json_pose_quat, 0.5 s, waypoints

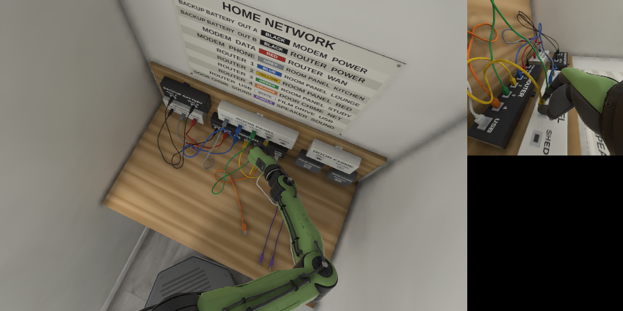R 443 -561 999, 57 -59 -58, 74 67 6, 3, tips 16 33 124, 17 58 126, 6 45 62, -10 43 56. Base. Camera 141 -307 2063, 28 -13 -95, -42 -91 -1
{"arm": {"position": [0.443, -0.561, 0.999], "rotation": [0.429, 0.374, 0.805, -0.165], "gripper": 0.003, "thumb": [0.016, 0.033, 0.124], "index": [0.017, 0.058, 0.126], "middle": [0.006, 0.045, 0.062], "ring": [-0.010, 0.043, 0.056]}, "base": [0.000, 0.000, 0.000]}

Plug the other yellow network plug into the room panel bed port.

{"arm": {"position": [0.449, -0.568, 0.997], "rotation": [0.445, 0.368, 0.797, -0.175], "gripper": 0.000, "thumb": [0.020, 0.061, 0.112], "index": [0.021, 0.031, 0.112]}}
